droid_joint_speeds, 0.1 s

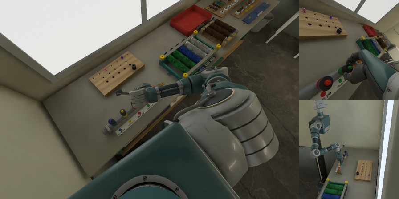R joints 26 49 -70 123 5 -102 113, 383 -186 109, 1 -1 -100, 69 -72 1, 27, tips 15 26 124, 24 68 126, 6 68 126, -10 43 56, -22 42 51. Torso joints 905. Base. Head -34 66. Camera 102 -39 753, 33 -23 -91, -57 -82 0

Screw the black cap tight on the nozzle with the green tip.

[0.00, 0.05, -0.03, 0.02, -0.02, 0.09, -0.07, 0.68, -0.001, -0.015, 0.001, 0.001, 0.013, 0.001, 0.000, 0.013, 0.002, 0.000, 0.000, 0.000, 0.000, 0.000, 0.000, 0.000, 0.000, 0.000, 0.00, 0.00, 0.00]
